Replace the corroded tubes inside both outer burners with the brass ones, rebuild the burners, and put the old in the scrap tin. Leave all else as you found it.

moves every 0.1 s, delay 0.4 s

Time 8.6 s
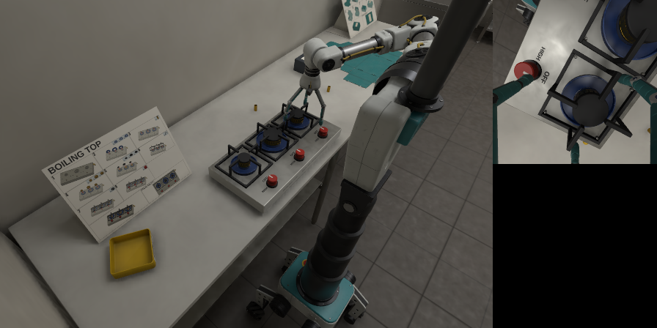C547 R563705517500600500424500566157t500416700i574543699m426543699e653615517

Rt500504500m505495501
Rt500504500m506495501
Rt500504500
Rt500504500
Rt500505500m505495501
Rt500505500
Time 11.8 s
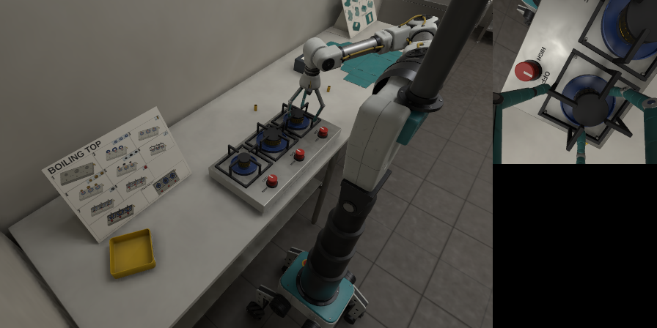C547 R563705517500600500425500566103t500447699i547539702m456540701e653614517

R543472548
R547485552i483478499m519473498
R548494554501500500500
R548504554
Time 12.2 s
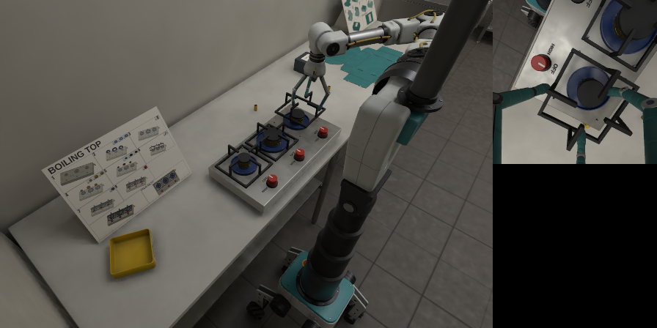C547 R567691521500600500425500566101t500446699i545538702m457539701e659610514

R547512552
R544523548
R540534544
R533547535
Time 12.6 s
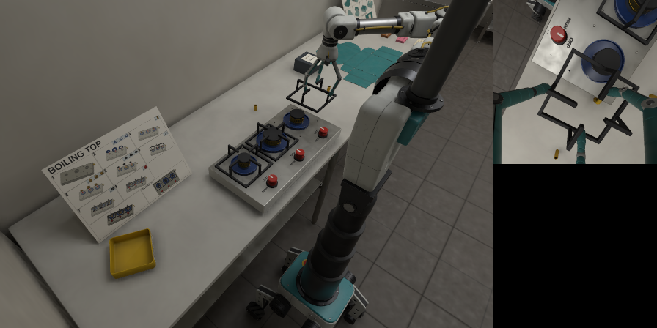C547 R579685535500600499425500566101t500446699i545538702m457539701e668605508

R526555527
R517558517
R510554510
R505545503
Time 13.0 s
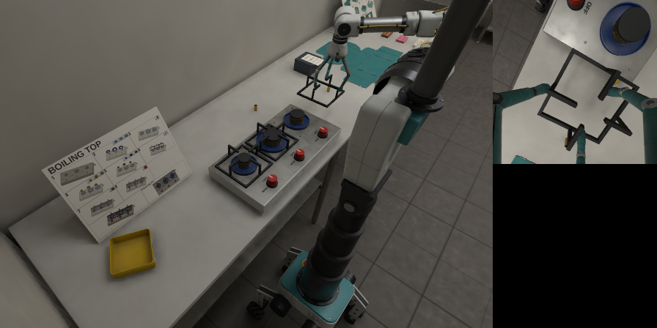C547 R596692554500600499424501565101t500446699i545538702m457539701e672603505

R502533500
R501519498i483477498m519472497
R500510498t500525497i486486499m515479499
Rt500509499i496494500m505493500
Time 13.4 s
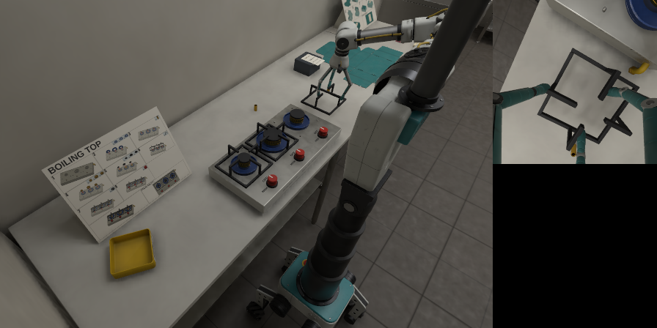C547 R602710561500600499425501566101t500446699i545538702m457539701e670606507

R500499498t500499500i501500500m499500500
R500497498t500499500i502500500m499501500
Rt500499500i503501500m498501500
Rt500499500i503501500m497501500
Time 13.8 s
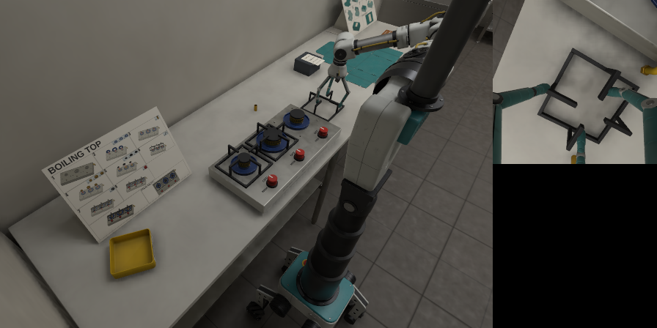C547 R603719562500600500424500566101t500446699i545538702m456539701e668608508

Rt500494500i508501500m492501500
Rt500483500i517502499m485500499
Rt500481500i521503498m480501499
Rt500482500i522505498m480503499
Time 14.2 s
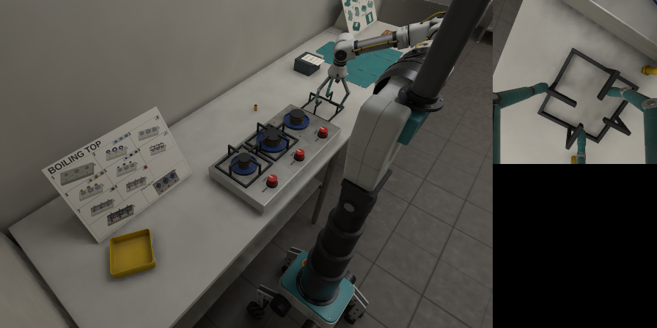C547 R603720562500600500425500566105t500443699i546540702m456540701e668608508

Rt500487501i516505499m483504500
Ri508502499m491502499
Ri501499500m498499500
Ri498498500
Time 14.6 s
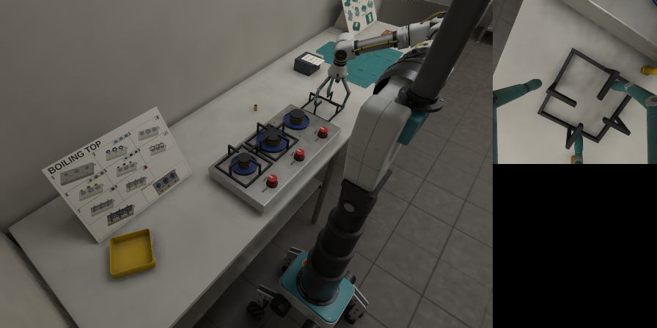C547 R603720562500600500425500566134t500427699i563542701m440541700e668608508

Ri498498500m501499500
Ri497498500
hold
hold
hold
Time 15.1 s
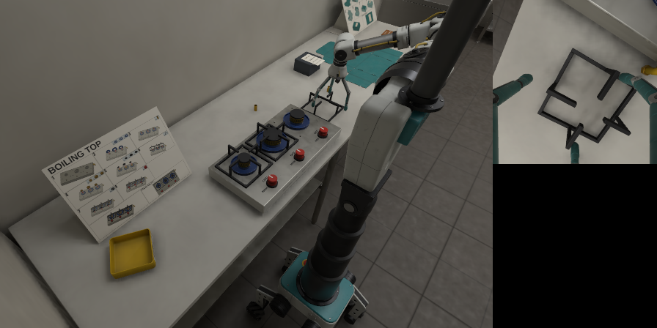C547 R603720562500600500425500566160t500414700i575544700m426543700e668608508

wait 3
R500486498
R499474497t500502500i498499500m502499500
R492461491t500507500i493496500m507496500
R482456483t500511500i490494500m510494500
R469459472t500511500i491494500m510494500
R459467463t500510500i490494500m510494500
R452477457t500511500i490494500m510494500
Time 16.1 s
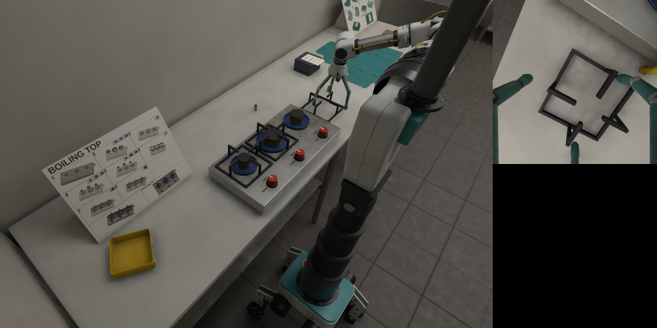C547 R603719562500600500424500566158t500414700i574543700m426543700e669607508

R449482455t500511500i490494500m510494500
R448485453t500511500i490494500m510494500e478509515
R447486453t500511500i490494500m510494500e473509517
R447487452t500511500i490494500m510494500
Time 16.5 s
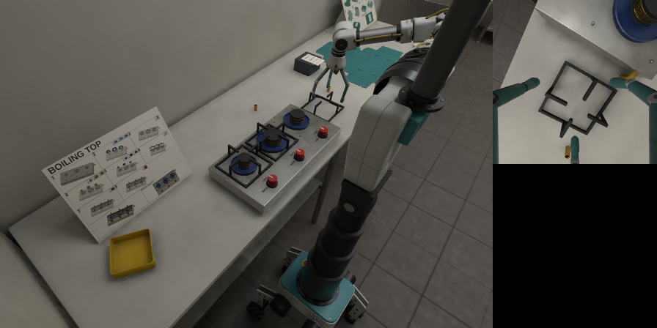C547 R595705555500600501425499566129t500428700i561535700m439535700e670606507

R447489453t500510500i496498500m504498500
R449492454t500504500i496498500m504498500
R453497457t500502500i496498500m504498500
R465507468t500509498i485492498m515492498
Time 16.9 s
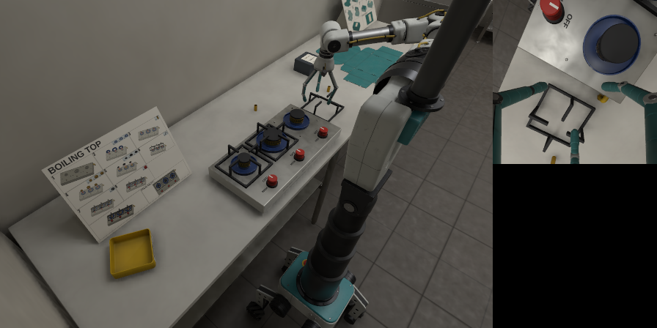C547 R579700541500600501425500566100t500443700i548528700m452528700e664609511

R479516480t500503500i497498500m503498500
R491515490t500499500i503502500m497501500
Ri507504501
R500503497500500500500t500498500
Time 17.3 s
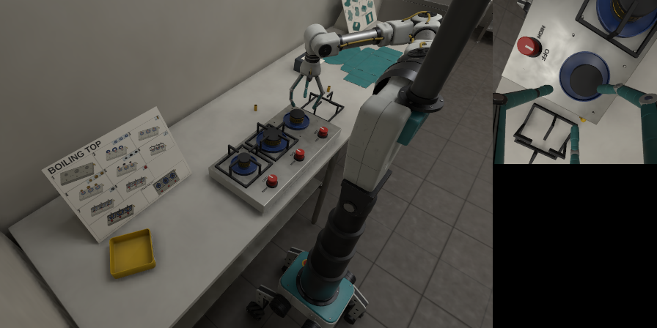C547 R562698527500600501425500566084t500451700i542524700m458524700e652613517

R500500498m499501500
hold
hold
R500505498
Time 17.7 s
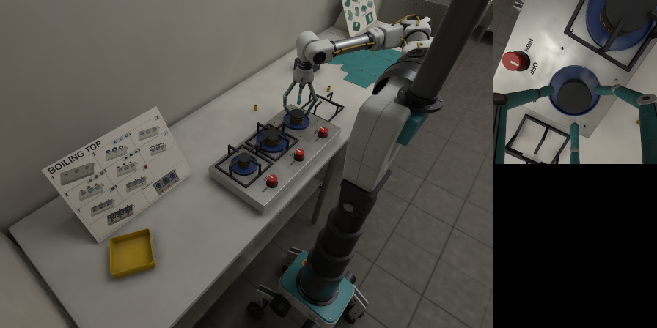C547 R557702523500600500425500566077t500454700i539522699m461522699e647616519

R501511498
R501518498
R501521498
R500521498
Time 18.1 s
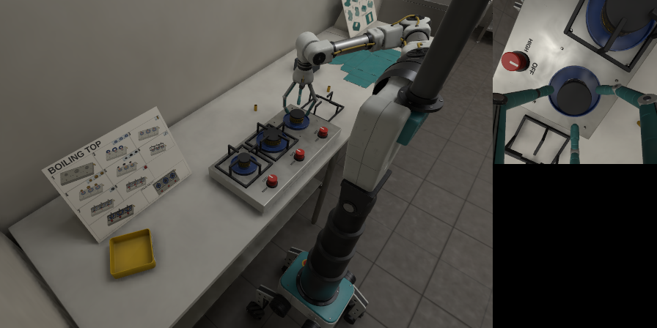C547 R557702523500600500424500566080t500453700i540523700m460523699e647616519

R500519498
R500513499500499500500
hold
hold
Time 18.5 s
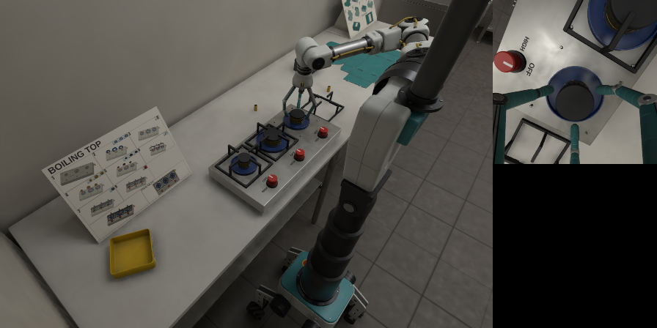C547 R557708522500600500424500566080t500453700i540523700m460523699e647617519

Rt500503500i498499500m502499500
Rt500508500i493496500m507496500
Rt500512500i490494500m510494500
Rt500501500i498499500m502499500
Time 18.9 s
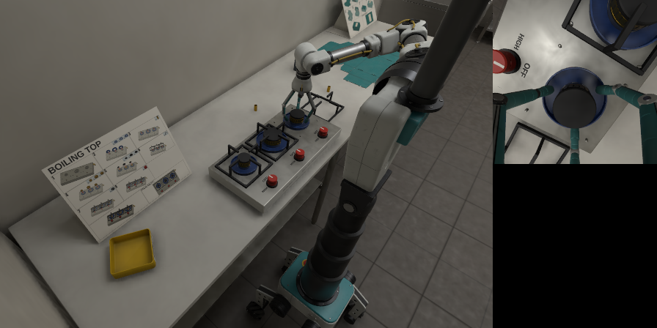C547 R557712522500600500424500565080t500453700i540523700m460523699e646619519

Rt500507499i491495499m509495499
Rt500514497i483490496m517490496
Rt500524494i472484492m528484492
Rt500522495
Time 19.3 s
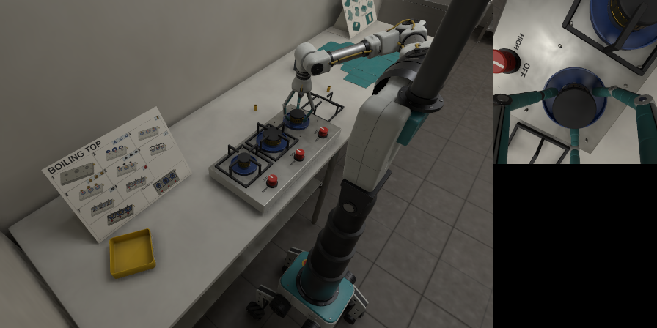C547 R557713522500600500424500565066t500461700i534520700m466520699e646619519

hold
Ri474484492m525484493
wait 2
R500491498
R500482498e504491500
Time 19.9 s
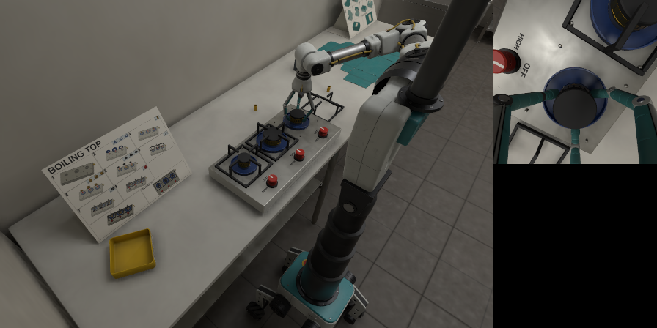C547 R557713522500600500424500565058t500464699i530519699m470518699e646619519

R499468499e507486500
R495460501
R480463508t500520496i475482492
R463475516
R448489523500500500500
R440498527
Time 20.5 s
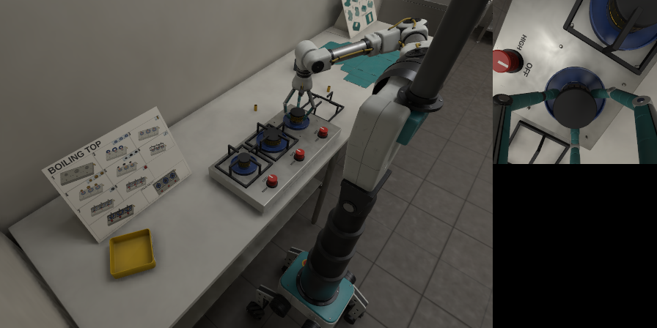C547 R557709522500600500424500565058t500465699i530519699m470518699e647617519

R439504528e441510510
R439507528
R441514527501501501500
R445523525
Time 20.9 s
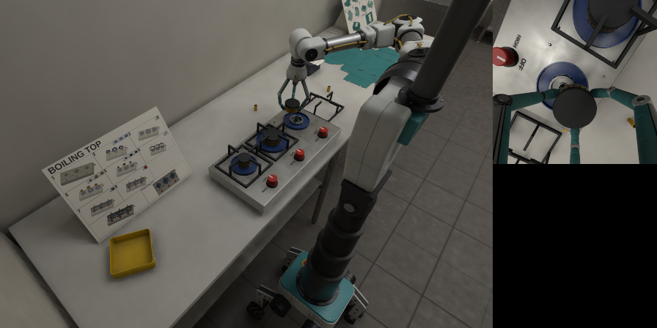C547 R550701526500600500424500565058t500464699i531518699m470518699e639617522

R452535522
R461544518
R473548512
R484547507e476521492
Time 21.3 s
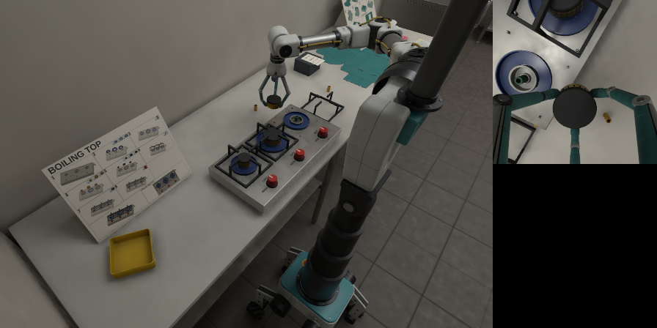C547 R529704537500600499424501565058t500464699i531518699m470518699e619621525

R493540503e485516494
R498530500
R500518499
R500509499t500515497i481487495m519488495
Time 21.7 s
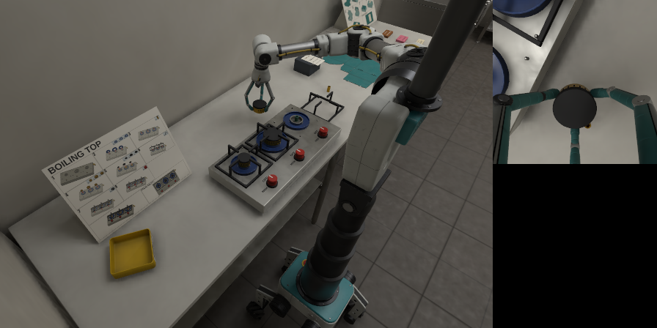C547 R515717543500600499425501566058t500464699i531518699m470518699e603628523

Rt500505499i493496499m506496499
R500499498t500499500i501500500m499500500
Rt500499500i501501500m499501500
Rt500499500i502501500m499501500
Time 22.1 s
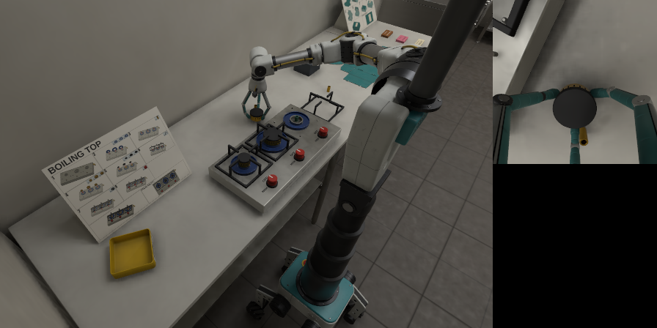C547 R513729544500600500425500566058t500464699i531518699m470518699e599632521

Rt500498500i502501500m499501500
Rt500495500i505503500m495503500
Rt500492500i507504500m493504500
Rt500494500
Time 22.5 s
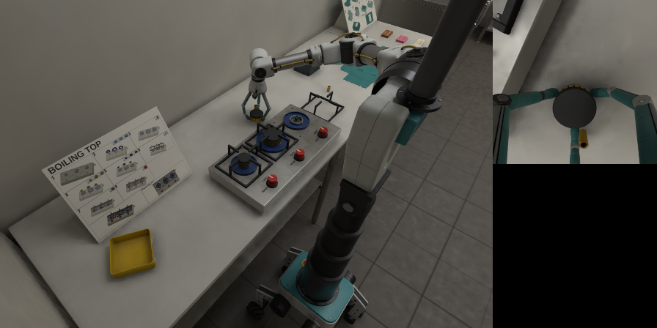C547 R513730545500600500424500566061t500462699i532519700m468518699e599633521

hold
Ri501500500
Rt500500501m499500500
hold
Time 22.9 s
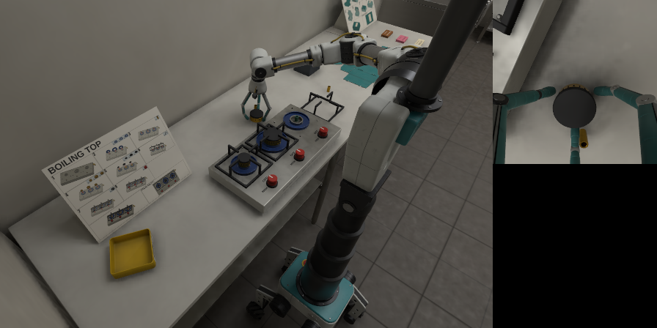C547 R513729545500600500425500566075t500455699i538522700m463522699e599633521

hold
R500485498
R501470498
R505451496
R512441493t500503500i497499500m502499500
R526442485t500509500i493496500m507496500
R542450478t500512500i490494500m510494500e549477507
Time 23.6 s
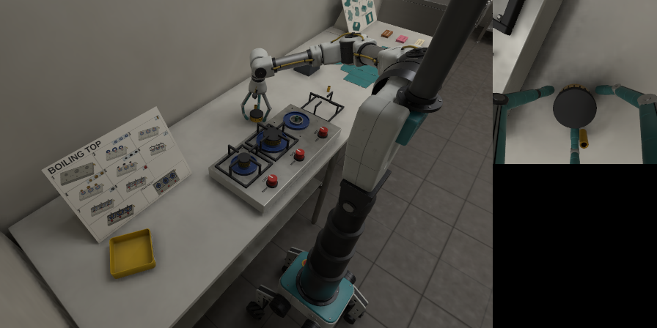C547 R513730544500600500424500566079t500454700i540523700m461523699e599632521

R555462472t500512500i490494500m510494500e559480504
R563472468t500513500i489494500m510494500e565481500
R566480466t500512500i489494500m510494500e566482496
R568485464t500506500i495497500m509495500
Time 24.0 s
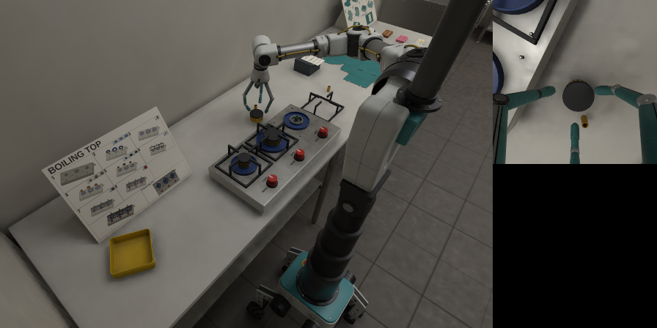C547 R516713543499600500425499566073t500458700i537522700m463522699e606626523

R566490465t500504500i495497500m504498500
R562497466t500504499i497498499m502499499
R546508475499499499500t500508498i491495498m507496498
R529518484t500500499i499499500m501499500
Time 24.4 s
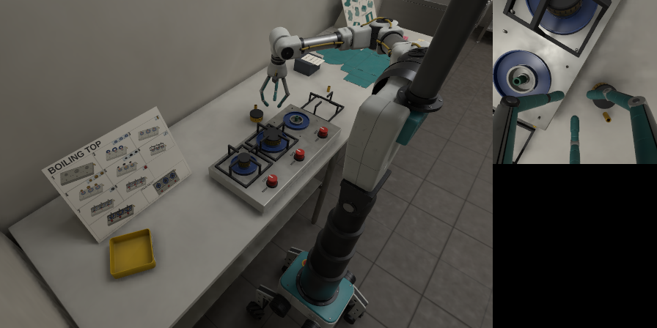C547 R534703534499600501424499566041t500475700i523514700m476514699e626620524

R513518492t500497501
Rt500496501
hold
hold
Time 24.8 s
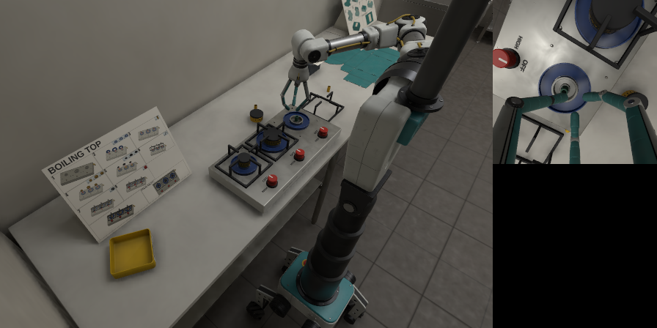C547 R554702524499600501424499565027t500481699i517510699m482511698e645616520

hold
R500499498
R500500498
R500505498
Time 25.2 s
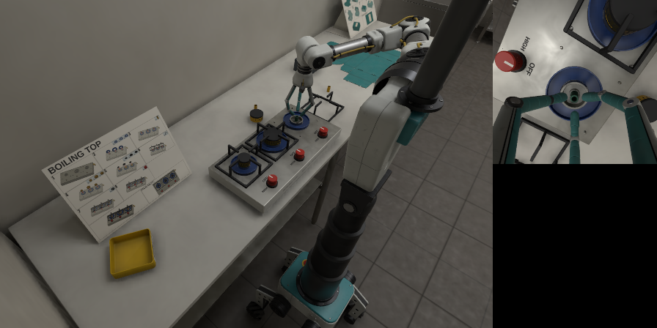C547 R557706522500600500424500565029t500479699i518510699m482510699e647617519

R500512498
R500516499
R500517499
R500512499
hold
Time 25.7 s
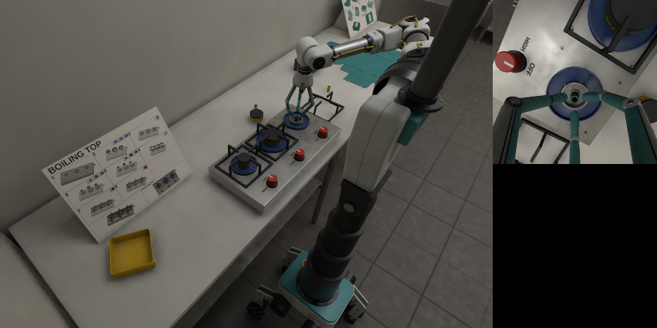C547 R557707522500600500424500565029t500479699i518510699m482510699e647617519

hold
Rt500502500i498499500m502499500
Rt500505500i496498500m507496500
Ri496498500m504498500
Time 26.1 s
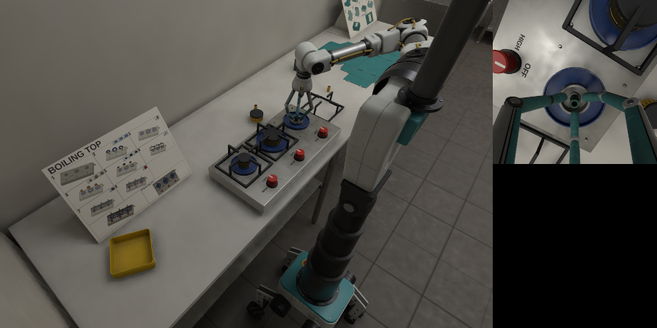C547 R557712522500600500424500565029t500479699i518510699m482510699e646619519

Rt500505500i496498500m504498500
Rt500505500i496498500m503498500
Rt500502499i498499499m502499499
Rt500506498i492496497m508496497
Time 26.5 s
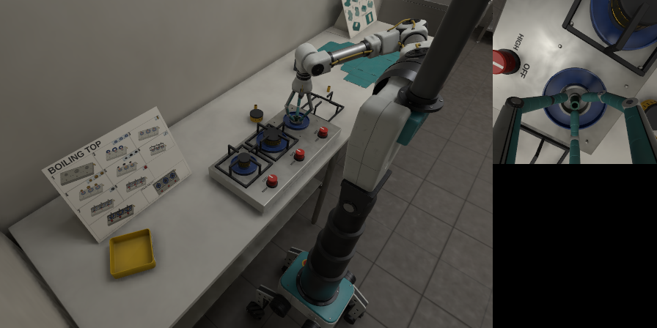C547 R557713522500600500424500565027t500480699i517510699m483510699e646619519

Rt500509497i488493496m512493496
Rt500505499i493496498m507496498
Rt500505499i492496498m508495498
Rt500506498i491495497m509495497
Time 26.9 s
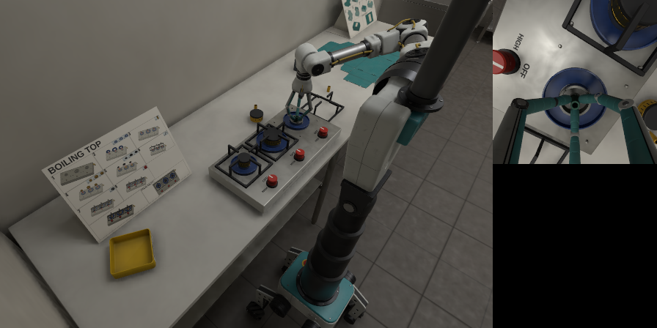C547 R557713522500600500424500565014t500487699i512507699m488507699e646619519

hold
hold
R500488499m510495496
R498476499t500507498i490495496
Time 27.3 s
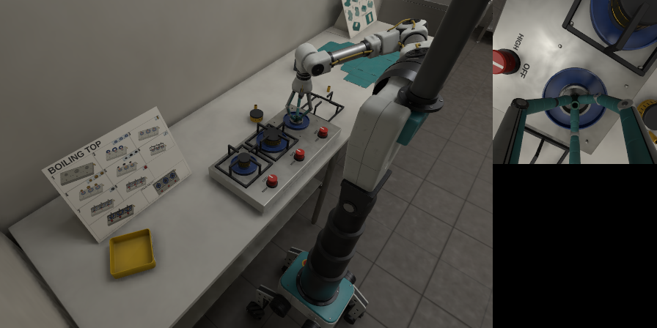C547 R557713522500600500424500565011t500488699i511506699m490506699e646619519

R492460499i490494496m511494496
R483452498
R464458499500500499500i489494496e469494511
R446472499
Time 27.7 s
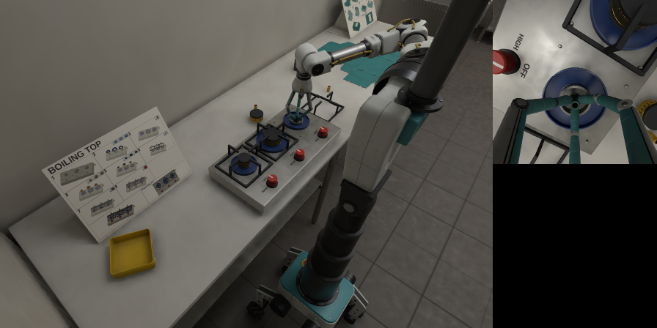C547 R557713522500600500424500565011t500488699i510506699m490506699e646619519

R433488500t500508497
R427499499i488494495m512494495
R425506499m512493495
R425510499
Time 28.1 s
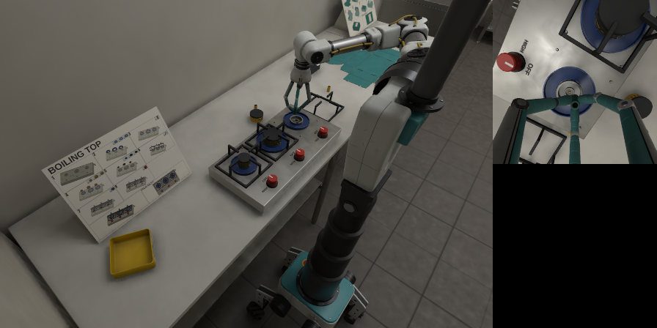C547 R553700522500600500424500565011t500488699i511506699m490506699e643616520

R426516499i487493495m513493495
R429522499
R435532499501501501500e437516489
R442541499
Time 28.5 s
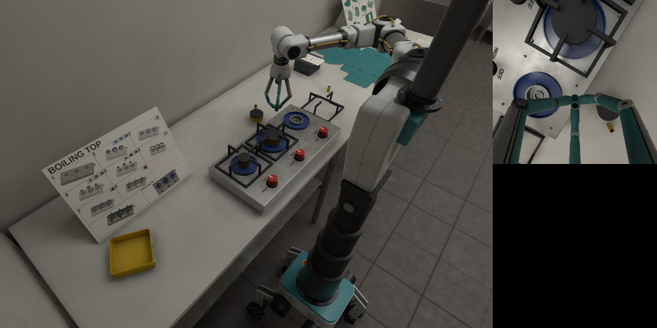C547 R531698523501600499424501565011t500489698i510506699m490506699e622619525

R455551499
R468555500
R483551499
R493540499
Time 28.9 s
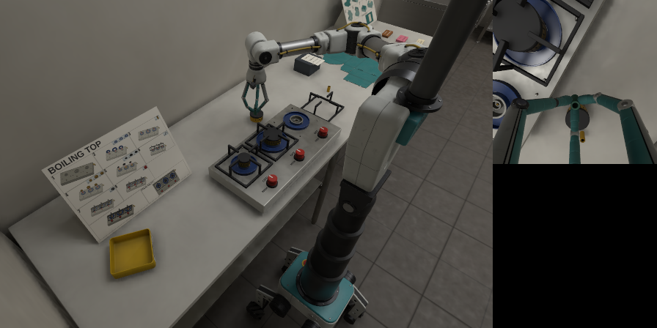C547 R508705523501600499424502565010t500489698i510506699m490506699e599625523

R498526499
Rt500506498i490495496m510495496
Rt500502500i497498499m503498499
Rt500499500i501500500m499500500
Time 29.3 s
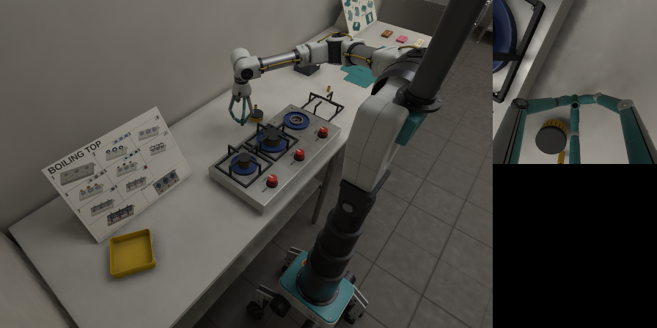C547 R495721524501600499425501566010t500489698i510506699m490506699e585632518

Rt500499500i501501500m499501500
Rt500498500i502501500m499501500
Rt500498500i502501500m498501500
Rt500495500i504503500m495503500
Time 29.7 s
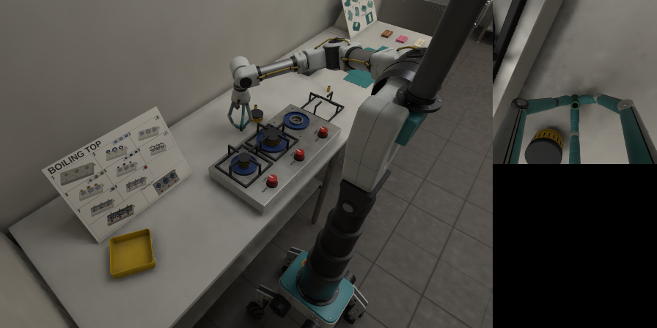C547 R495728524501600500425501566011t500488699i510506699m490506699e584636517

Rt500495500i504503500
Ri504502500
Rm498501500
Rt500499500
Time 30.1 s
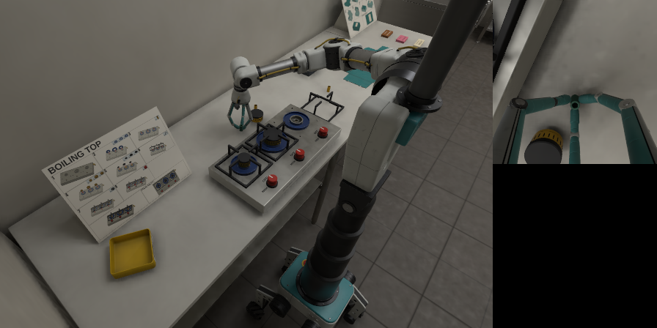C547 R495728524500600500425500566016t500486699i513507699m488507699e584636517

hold
hold
R500485498
R501471500t500499500i501501500m499501500
R506459512
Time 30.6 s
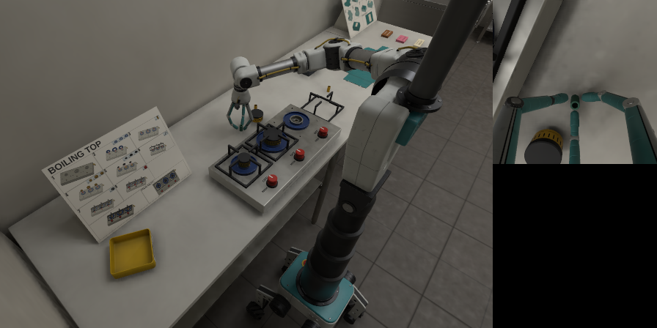C547 R495728524500600500425500566027t500480699i518510699m482510699e584636517

R513457526e514476511
R521465544
R526476556500499500500
R529487564
R531494567
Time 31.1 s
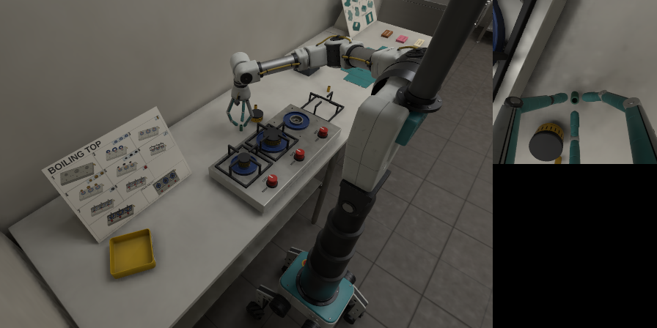C547 R495722525500600500425500566029t500479699i518511699m482511699e586633518

R530501566
R529506562e504499501
R522516546e497502499
R514521528
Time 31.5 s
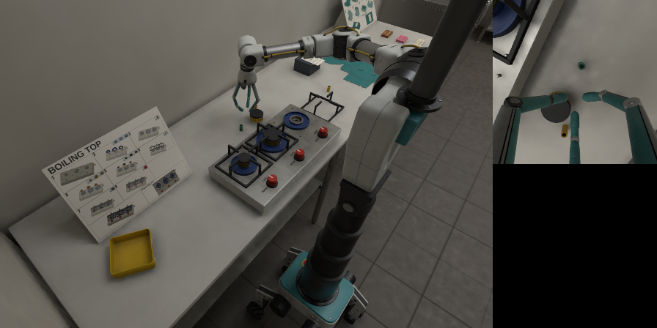C547 R502713541500600500424500565030t500479699i519511699m481511699e592627521

R506518512
hold
hold
R501500499
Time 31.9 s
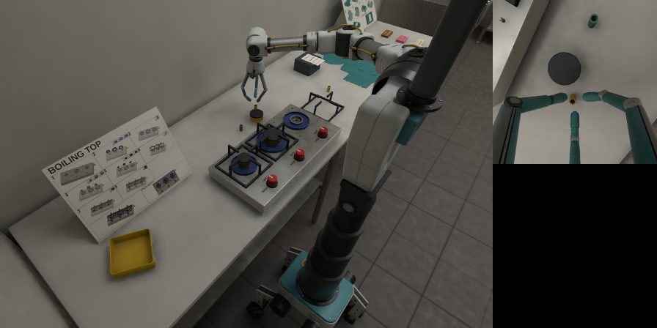C547 R511715561500600499424500565030t500479699i519511699m481511699e594626522

hold
hold
R500506496
R499514493
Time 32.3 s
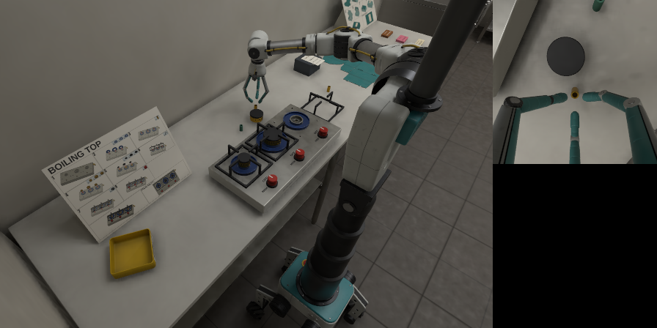C547 R513720564500600500424500565030t500479699i519511699m481511699e593628521

R499520493
R499521495
R500516497
hold
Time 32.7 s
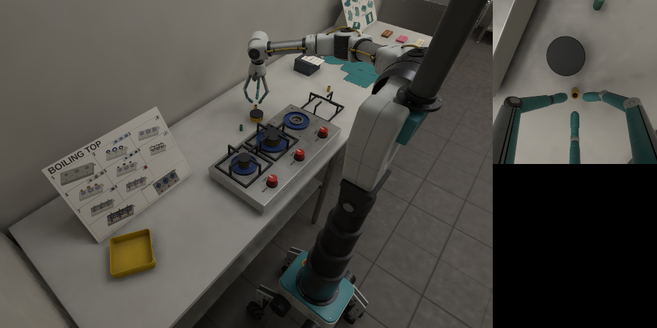C547 R513721564500600500424500565030t500479699i519511699m481511699e593628521

R500502498
Rt500501500i498499500m502499500
Rt500507500i494496500m507496500
Rt500501500i498499500m502499500
